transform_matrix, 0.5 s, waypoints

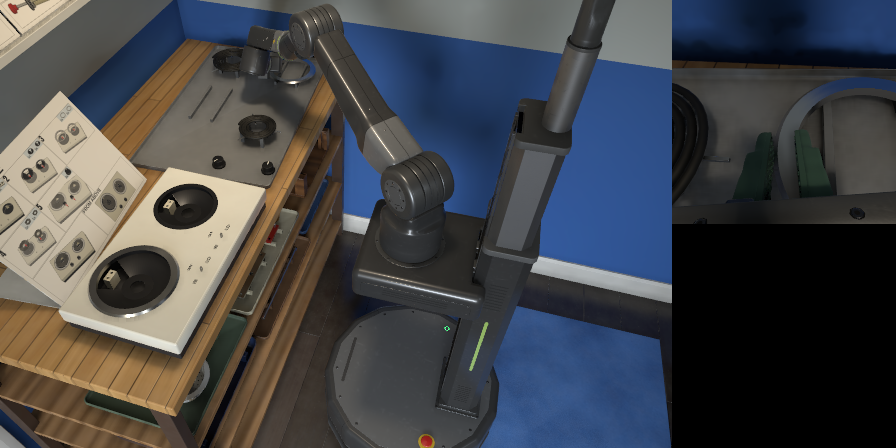R 661 -614 34, 15 -82 -56, -98 -18 0, 16. Base. Camera 3 861 1016, 19 -65 -74, -96 -28 0
matrix: 0.103 -0.983 0.149 0.661 -0.546 -0.181 -0.818 -0.614 0.831 0.003 -0.556 0.034; gripper: 0.016
base: 0.000 0.000 0.000

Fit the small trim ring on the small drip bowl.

matrix: 0.104 -0.983 0.149 0.661 -0.546 -0.181 -0.818 -0.611 0.831 0.004 -0.556 0.068; gripper: 0.000
